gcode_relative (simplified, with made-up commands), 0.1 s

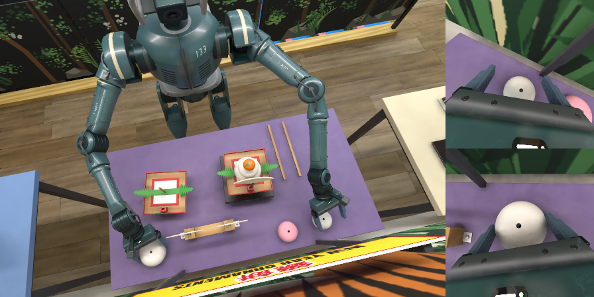R 692 -282 22, 56 16 -81, 27 -96 0, 103. L 733 421 60, 76 20 -62, 26 -97 1, 98. Base. Camera 705 23 1020, -35 5 -94, 21 98 -3

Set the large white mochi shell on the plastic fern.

T1 G91 G1 X-2.0 Y0.4 Z9.0 A0.0 B0.0 C0.0 S100.0
